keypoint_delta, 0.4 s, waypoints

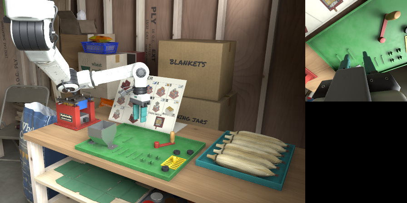R -54 426 1218, -1 100 0, 65 0 -76, 41. Base. Camera 544, 0 27 96, 100 -2 0

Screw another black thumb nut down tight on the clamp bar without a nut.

R614531406486501482515501518 B500500500
